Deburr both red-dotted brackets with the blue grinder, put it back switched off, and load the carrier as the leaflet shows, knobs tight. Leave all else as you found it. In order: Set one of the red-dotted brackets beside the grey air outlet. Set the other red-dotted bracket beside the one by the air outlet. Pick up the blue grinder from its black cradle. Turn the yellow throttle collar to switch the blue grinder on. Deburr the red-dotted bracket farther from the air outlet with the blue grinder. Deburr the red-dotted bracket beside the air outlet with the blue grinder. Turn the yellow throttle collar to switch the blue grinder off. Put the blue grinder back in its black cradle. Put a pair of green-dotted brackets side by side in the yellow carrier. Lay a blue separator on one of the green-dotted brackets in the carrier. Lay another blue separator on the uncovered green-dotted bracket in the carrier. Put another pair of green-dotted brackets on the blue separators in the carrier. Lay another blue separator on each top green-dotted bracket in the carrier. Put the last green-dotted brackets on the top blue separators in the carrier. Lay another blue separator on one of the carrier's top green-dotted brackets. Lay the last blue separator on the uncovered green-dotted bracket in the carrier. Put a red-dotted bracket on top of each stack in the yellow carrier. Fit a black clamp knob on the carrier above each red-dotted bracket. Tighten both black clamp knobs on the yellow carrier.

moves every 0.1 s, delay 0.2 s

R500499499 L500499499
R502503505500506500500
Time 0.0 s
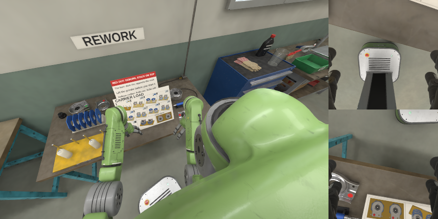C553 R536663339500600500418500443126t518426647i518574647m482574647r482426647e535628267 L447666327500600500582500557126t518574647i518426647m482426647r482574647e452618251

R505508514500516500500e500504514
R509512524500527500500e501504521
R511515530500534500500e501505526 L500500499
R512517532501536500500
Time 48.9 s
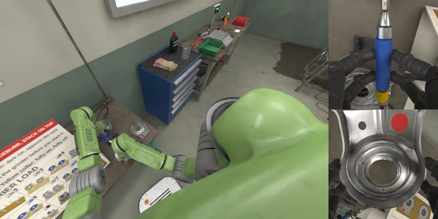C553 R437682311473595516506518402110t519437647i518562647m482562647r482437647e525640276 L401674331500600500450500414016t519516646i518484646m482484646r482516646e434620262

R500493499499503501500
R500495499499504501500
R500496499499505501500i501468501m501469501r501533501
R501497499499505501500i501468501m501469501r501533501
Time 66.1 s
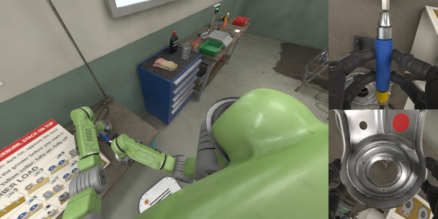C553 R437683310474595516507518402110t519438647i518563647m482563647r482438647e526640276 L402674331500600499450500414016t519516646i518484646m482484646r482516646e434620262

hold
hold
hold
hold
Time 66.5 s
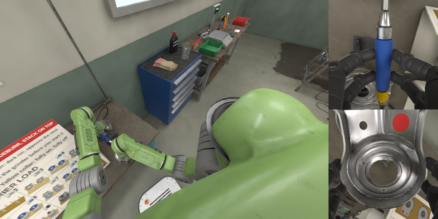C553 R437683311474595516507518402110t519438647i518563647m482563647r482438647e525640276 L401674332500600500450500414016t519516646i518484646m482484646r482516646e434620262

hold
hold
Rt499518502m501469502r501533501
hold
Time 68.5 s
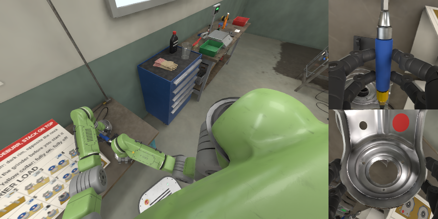C553 R437683311474595516507518402110t519437647i518563647m482563647r482438647e525640276 L401674331500600500450500414016t519516646i518484646m482484646r482516646e434620262

R501490500499502500500
R501491499500502500500
R501493498499503500500
R500495499499504501500
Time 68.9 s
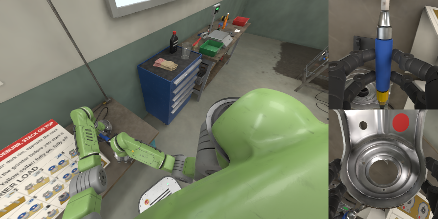C553 R437680311474595515505517402110t519437647i518563647m482563647r482438647e524639277 L401674331500600500450500414016t519516646i518484646m482484646r482516646e434620262

R500496500499505501500
R501497499499505501500
R501497499499506501500
R501498499499506502500
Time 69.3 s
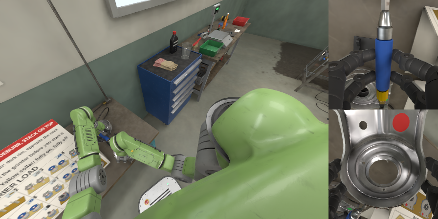C553 R437679311475596515499515401110t519437647i518563647m482563647r482438647e524639277 L401674331501600499449500414016t519516646i518484646m482484646r482516646e434620262

R501498499499505502500
R501497499499505501500
R501497499499505501500
R500497499499505501500
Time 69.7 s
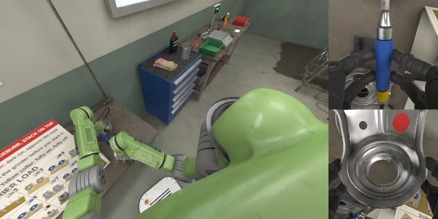C553 R437679311474595515491513401110t519437647i518563647m482563647r482438647e524639277 L402674331501600499449500414016t519516646i518484646m482484646r482516646e434620262

R501498499499505501500
R501497499499505501500i501469502m501468502r501534501
R501497499499505502500
R500497499499506502500
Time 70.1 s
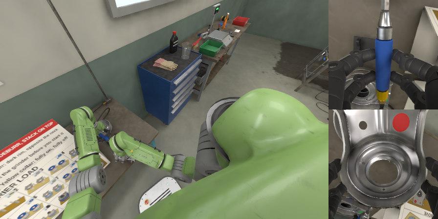C553 R438679311475596515482511402110t519437647i518563647m482563647r482438647e524639277 L402674331501600499449500414016t519516646i518484646m482484646r482516646e434620262

R501498499499506501500
R501498499499505501500
R501498499499505501500
R501497499499505501500
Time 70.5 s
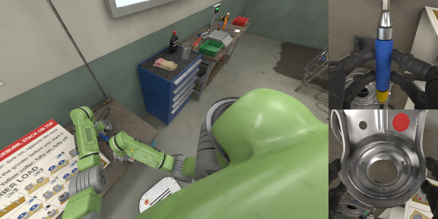C553 R437679311475596515475509404110t519437647i518563647m482563647r482438647e524639277 L401674331501600499449500414016t519516646i518484646m482484646r482516646e433620262

R501497498499505501500
R501497499499505502500
R501498499499505502500
R501498499499505501500
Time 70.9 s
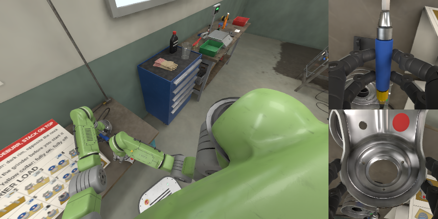C553 R437679311475596515467506406110t519437647i518563647m482563647r482438647e524639277 L402674331501600499449500414016t519516646i518484646m482484646r482516646e434620262

R500497499499505501500
R500497499499505501500
R501498499499506501500
R501498499499506501500
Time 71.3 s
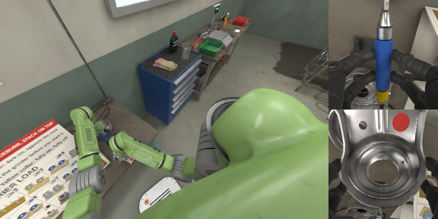C553 R437679311475596515459504409110t519437647i518563647m482563647r482438647e524639277 L401674331501600499449500414016t519516646i518484646m482484646r482516646e434620262

R501497499499505502500
R501497499499505502500
R502498499499505501500
R501498499499505501500
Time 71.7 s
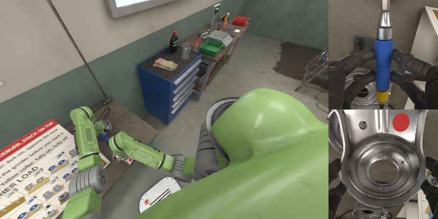C553 R437679311475596515453502412110t519437647i518563647m482563647r482438647e524640277 L402674331501600499450500414016t519516646i518484646m482484646r482516646e434620262

R501498499498505501500
R501497499498505501500
R501498499499505501500
R501498499499505502500
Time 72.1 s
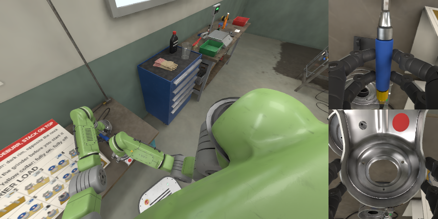C553 R437679311475596515446499416110t519437647i518563647m482563647r482438647e524640277 L401674331501600499449500414016t519516646i518484646m482484646r482516646e434620262

R501498499499505502500
R501497499499505501500
R501497499499505501500
R501498499499505501500
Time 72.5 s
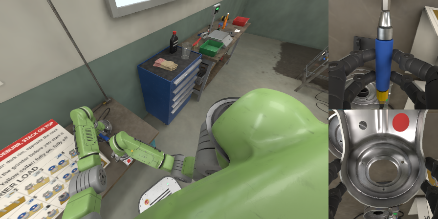C553 R437679311475596515439496421110t519437647i518563647m482563647r482438647e524640277 L402674331501600499449500414016t519516646i518484646m482484646r482516646e434620262

R501498499499506501500t499517502i501470502m501468502r501535501
R501498498499506501500
R501497499499505501500
R501497499499505502500
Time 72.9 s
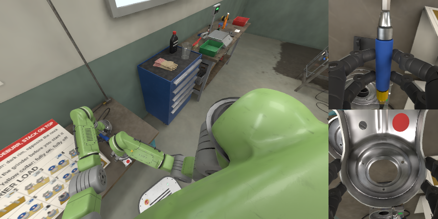C553 R437679311475596515433494426110t519437647i518563647m482563648r482438647e524640277 L402674331501600499450500414016t519516646i518484646m482484646r482516646e434620262

R501497499499505502500
R501498499499505501500
R500498499499505501500
R500498499499505501500
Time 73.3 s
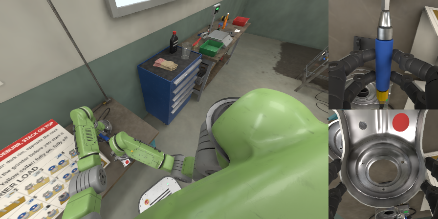C553 R438679311475596515428492431110t519437647i518563647m482563648r482437647e524640277 L402674331501600499450500414016t519516646i518484646m482484646r482516646e434620262

R501497499499505501500
R501497499498506501500
R501497499498506502500
R501498499499505502500
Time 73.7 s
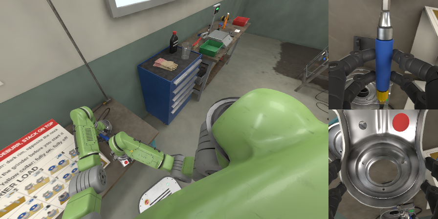C553 R438679311475596515422490438110t519437647i518563647m482563648r482437647e523640277 L402674331501600499449500414016t519516646i518484646m482484646r482516646e434620262

R501498499499505501500
R501497499499505501500
R501497499499505501500
R501498499499505501500
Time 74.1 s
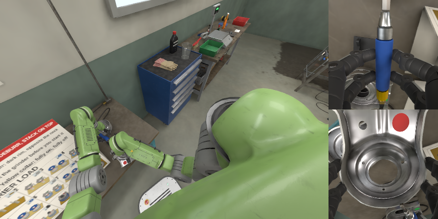C553 R437679311475596515418487444110t519437647i518563647m482563648r482437647e523640277 L401674331501600499449500414016t519516646i518484646m482484646r482516646e434620262

R501499499499505501500
R501502499499505502500
R501506499499505502500t499517501i501470501m501468501r501536501
R501509499i501470501m501468501r501536501
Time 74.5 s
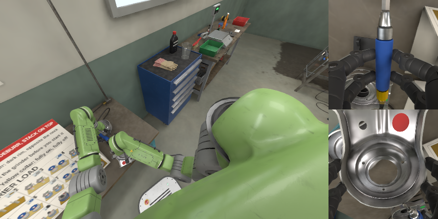C553 R437679311475596515414486451110t519437647i518563647m482563648r482437647e523640277 L402674331501600499449500414016t519516646i518484646m482484646r482516646e434620262

R501508499500502500500i501470502m501468502r501536501
R501504499500501500500i501470502m501468502r501536501
Ri501470502m501468502r501536501
R502499499i501470502m501468502r501536501
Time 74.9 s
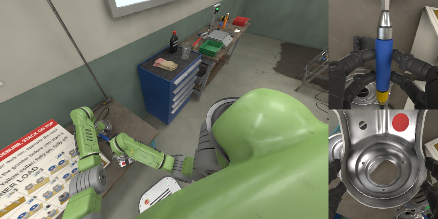C553 R437683311475596516412484456110t519437647i518563647m482563648r482437647e524641277 L401674331500600499450500414016t519516646i518484646m482484646r482516646e434620262

Ri501470502m501468502r501536501
Ri501470502m501468502r501536501
Ri501470502m501468502r501536501
Ri501470502m501468502r501536501
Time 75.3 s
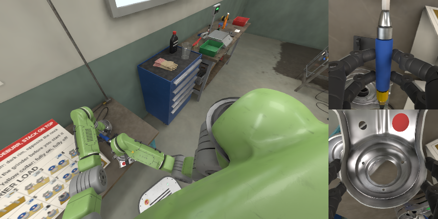C553 R437683311475596515412484456110t519437647i518563647m482563648r482437647e525641277 L402674331500600500450500414016t519516646i518484646m482484646r482516646e434620262

Ri501470502m501468502r501536501
Ri501470502m501468502r501536501
Ri501470502m501468502r501536501
Ri501470502m501468502r501536501
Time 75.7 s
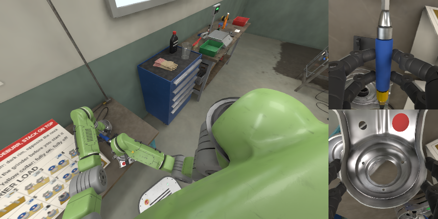C553 R437683311475596515412484456110t519437647i518563647m482563648r482437647e525641277 L401674331500600500450500414016t519516646i518484646m482484646r482516646e434620262

Ri501470502m501468502r501536501
Ri501470502m501468502r501536501
Ri501470502m501468502r501536501
Ri501470502m501468502r501536501
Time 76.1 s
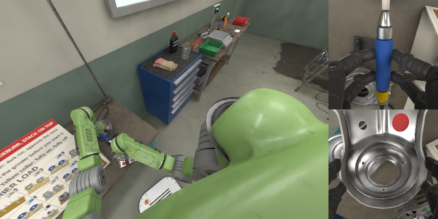C553 R437683311475596515412484456110t519437647i518563647m482563648r482437647e525641277 L401674331500600500450500414016t519516646i518484646m482484646r482516646e434620262

Ri501470502m501468502r501536501
Ri501470502m501468502r501536501
Ri501470502m501468502r501536501
Ri501470502m501468502r501536501
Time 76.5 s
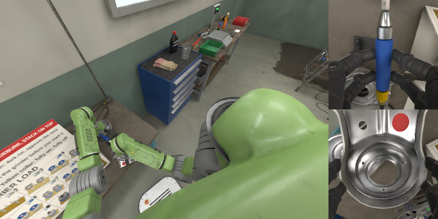C553 R437683311475596515412484456110t519437647i518563647m482563648r482437647e525641277 L401674331500600500450500414016t519516646i518484646m482484646r482516646e434620262

Ri501470502m501468502r501536501
R506499499500499500500i501470502m501468502r501536501
R519502499500498499500i501470502m501468502r501536501
R534503503500497498500i501470502m501468502r501536501
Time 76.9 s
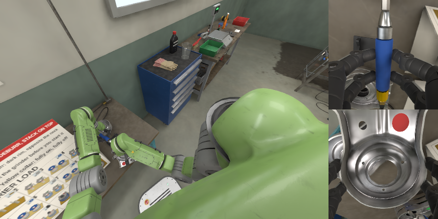C553 R438683311475596515412484456110t519437647i518563647m482563648r482437647e525641276 L401674331500600500450500414016t519516646i518484646m482484646r482516646e434620262

R545502514499494496500i501470502m501468502r501536501
R549500528499492494500i501470502m501468502r501536501
R544499540499490492500i501470502m501468502r501536501
R533499548499488491500i501470502m501468502r501536501
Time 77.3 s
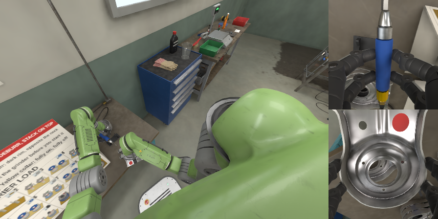C553 R450684313477596513414486451110t519437647i518563647m482563648r482437647e533641274 L402674331500600500450500414016t519516646i518484646m482484646r482516646e434620262

R519500555498486490500i501470502m501468502r501536501
R506503558498486490500i501470502m501468502r501537501
R494506556498487491500i501470502m501468502r501537501
R484510549498489492500i501470502m501468502r501537501
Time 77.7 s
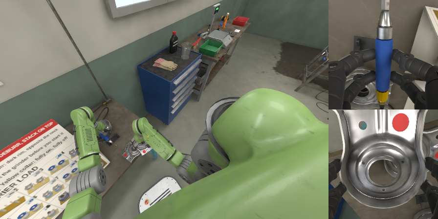C553 R464685332486599507423494437110t519437647i518563647m482563648r482437647e529640278 L401674332500600500450500414016t519516646i518484646m482484646r482516646e433620262

R476513542499491494500i501470502m501468502r501536501
R472516535499492496500i501470502m501468502r501536501
R473520528499494497500i501470502m501468502r501537501
R477523521500496498500i501470502m501468502r501537501
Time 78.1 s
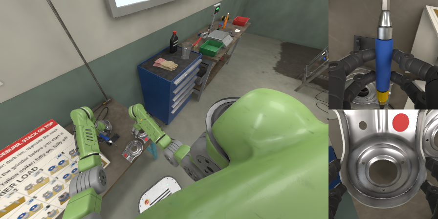C553 R457691354497600502435499424110t519437647i518563647m482563648r482438647e511633299 L402674331500600500450500414016t519516646i518484646m482484646r482516646e434620261

R485524511501498499500i501470502m501468502r501537501
R493519504501499500500i501470502m501468502r501536501
R498509500i501470502m501468502r501536501
Ri501470502m501468502r501536501
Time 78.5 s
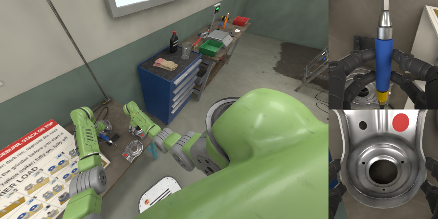C553 R450702362501600500439500421110t519437647i518563647m482563648r482438647e503628307 L402674331500600499450500414016t519516646i518484646m482484646r482516646e434620261

Ri501470502m501468502r501536501
Ri501470502m501468502r501537501
Ri501470502m501468502r501537501
Ri501470502m501468502r501537501
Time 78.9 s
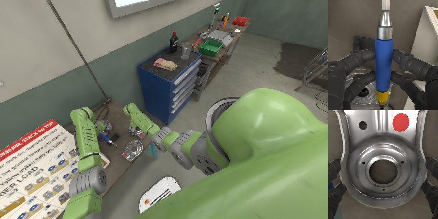C553 R449703363500600500439500421110t519437647i518563647m482563648r482438647e502628307 L402674331500600500450500414016t519516646i518484646m482484646r482516646e434620262

Ri501470502m501468502r501537501
Ri501470502m501468502r501537501
Ri501470502m501468502r501537501
Ri501470502m501468502r501537501
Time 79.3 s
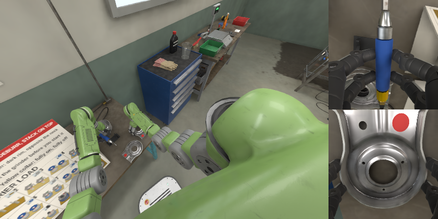C553 R449703363500600500439500421110t519437647i518563647m482563648r482438647e502628307 L402674331500600500450500414016t519516646i518484646m482484646r482516646e434620262

Rt499516502i501472502m501470502r501535501
R501500499t499508501i501486502m501486502r501517502
Rt500499500i500500501m500500501r500500501
R501494499i500501500m500501500r500499500
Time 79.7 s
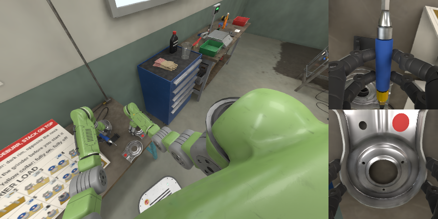C553 R449703363500600500439500421110t519437647i518563647m482563648r482438647e502628307 L402674331500600500450500414016t519516646i518484646m482484646r482516646e434620262

R500486499t500498500i500501500m500501500r500499500
R500480499t500498500i500501500m500501500r500498500
R501480498t500497500i500502500m500503500r500497500
R501485499t500494500i500505500m500506500r500494500
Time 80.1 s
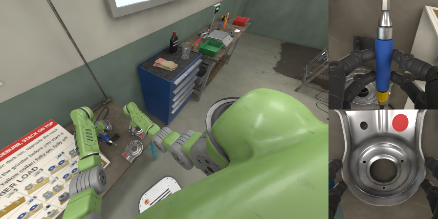C553 R449700363500600501439500421115t519435647i518566647m482565647r482436647e503628306 L402674331500600499450500414016t519516646i518484646m482484646r482516646e434620261

Rt500496500m500504500
hold
Rm500500499
hold
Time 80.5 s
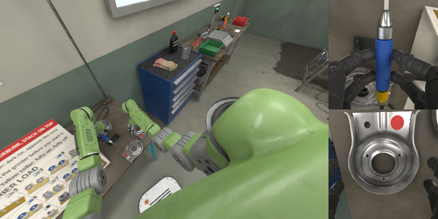C553 R449695363500600501439501421125t519429647i518571647m482571647r482429647e503628307 L402674331500600500450500414016t519516646i518484646m482484646r482516646e434620262

hold
Rm500501500
hold
hold
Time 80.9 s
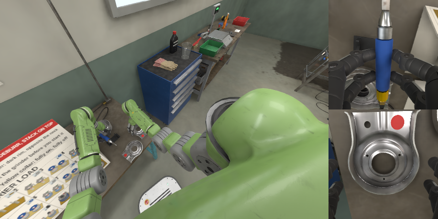C553 R449695363500600501439501421126t519429647i518571647m482570646r482429647e503628306 L402674331500600500450500414016t519516646i518484646m482484646r482516646e434620261

R494485502498497500500t500505500i500495500m500494500r500505500 L505498499503510502500
R486470506496494500500t500511500i500490500m500488500r500510500 L509497498506520504500
R480456510495492501500t500511500i500489500m500489500r500511500 L514497498509529506500
R477450511494490501500t500508500i500489500m500489500r500511500 L516497498510534508500
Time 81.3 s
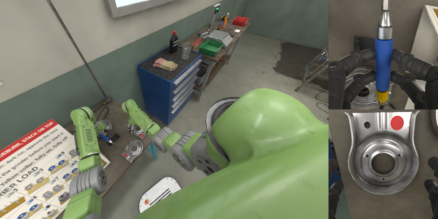C553 R447692363500600499441499419119t519433647i518567647m482567647r482432647e500625309 L403674331498600502442501419016t519516646i518484646m482484646r482516646e436622259

R475445512493488501500t500505500i500489500m500489500r500511500 L516497497509537510500
R474446511493486503500t500504500i500489500m500489500r500511500 L516497497509537511500
R475452507492481508500t500506500i500489500m500489500r500511500e481463524 L517497498508537513500
R478461501492475513500t500507500i500489500m500489500r500511500e489472519 L517497498508537515500
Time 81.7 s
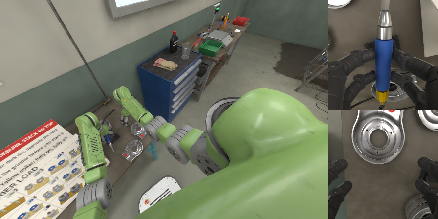C553 R437671368499599490455491411093t519444647i518553647m482552647r482447647e490609320 L409673331491598518410500457016t519516646i518484646m482484646r482516646e443628248

R486476494492471517500t500508500i500489500m500488500r500511500e499487511 L517497498507536517500
R494488487492470518500t500509500i500488500m500488500r500512500e506498506 L518497498506535518500
R505497478489471515500t500509500i500488500m500488500r500512500e507502504 L518497498505534520500
R514499472485472510500t500509500i500488500m500489500r500512500e505497506 L517497498505533521500
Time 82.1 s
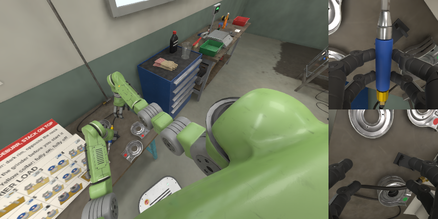C553 R429657368487596476493475403071t519453647i518540647m482539647r482460647e490603325 L415672331484592535402480508016t519516646i518484646m482484646r482516646e449633236

R522502468482475504500t500510500i500494500m500495500r500506500 L516497498505532522500
R524504467481479500500t500512500i500496500m500496500r500505500 L515497499504530522500
R520511467484485498500t500502499i500497499m500497499r500503499 L513492503503525519500
R513518470490491498500t500505498i500490497m500490497r500510497 L510489506502518515500
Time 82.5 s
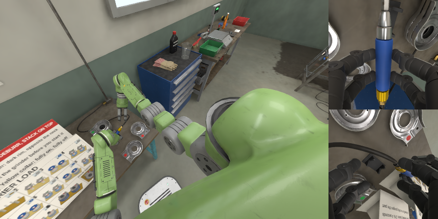C553 R433657358487588454529459413049t519463647i518528647m482528647r482472647e491602327 L421671331478585548422455544016t519516646i518484646m482484646r482516646e452635228

R507522475t500503500i500499500m500499500r500501500 L506490505501510509500
R503519482m500502501r500498501
R502511489t500503501 L501498499501500500500
R501503495499500500500
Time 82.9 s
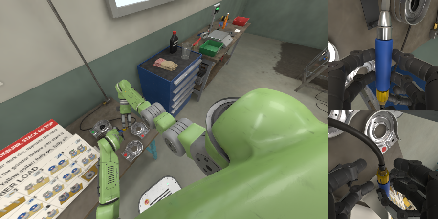C553 R439665345497580440540446426036t519471646i518523646m482523646r482477646e491606324 L425668334474578557450439561016t519516646i518484646m482484646r482516646e454636223

hold
L500499499
hold
hold
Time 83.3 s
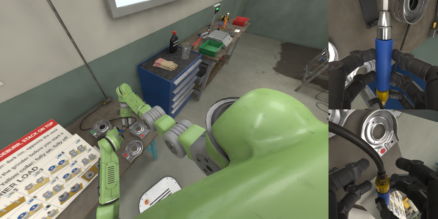C553 R439667343497579439540445427036t519474647i518525647m482526647r482474647e491606323 L425668334474578558449438560016t519516646i518484646m482484646r482516646e454636223

hold
hold
hold
hold
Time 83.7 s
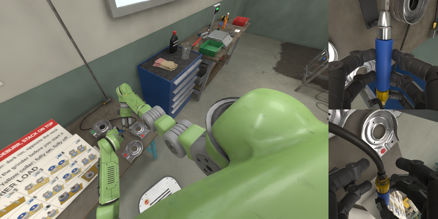C553 R439667343497579439540445427036t519474647i518525647m482526647r482474647e491606323 L425668334474578558449438560016t519516646i518484646m482484646r482516646e454636223

hold
hold
Rm500494500r500506500
Rm500495501r500505501
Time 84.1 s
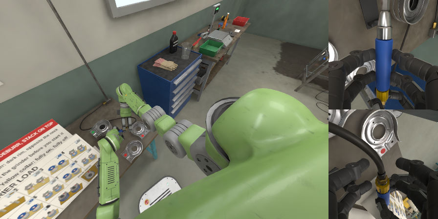C553 R439667343497579439540445427036t519474647i518525647m482526647r482474647e491606323 L425668334474578558449438560016t519516646i518484646m482484646r482516646e454636223

Rm500495501r500505501
Rm500494500r500506500
Rm500493499r500507499
Rm500493499r500507499
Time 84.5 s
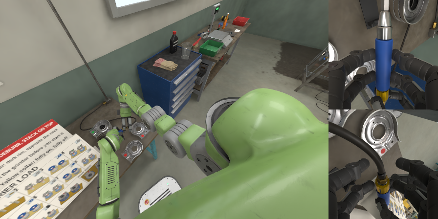C553 R439667343497579439540445427036t519474647i518525647m482521648r482479648e491606323 L425668334474578558449438560016t519516646i518484646m482484646r482516646e454636223

Rr500508499
Rm500495499r500508498
Rm500493499r500509497
Rm500492498r500510497
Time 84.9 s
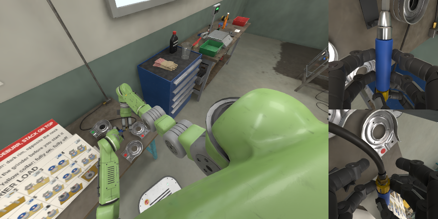C553 R439667343497579439540445427036t519474647i518525647m482516647r482484648e491606323 L425668334474578558449438560016t519516646i518484646m482484646r482516646e454636223

Rm500491497r500510496
Rm500490496
hold
hold
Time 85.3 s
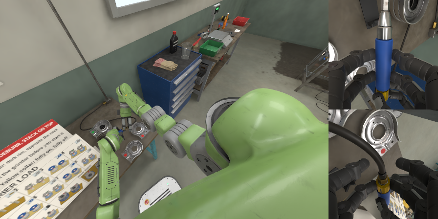C553 R439667343497579439540445427036t519474647i518525647m482515648r482484648e491606323 L425668334474578558449438560016t519516646i518484646m482484646r482516646e454636223

hold
R502498498
hold
R501499498
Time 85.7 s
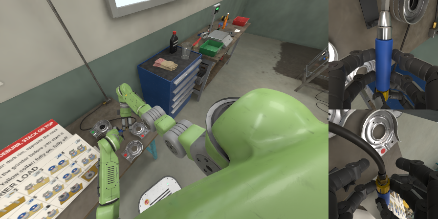C553 R439667343497579439540445427036t519474647i518525647m482515647r482484648e492606323 L425668334474578558449438560016t519516646i518484646m482484646r482516646e454636223

hold
R501499498
hold
R501499498502499501500 L500499499498500498500
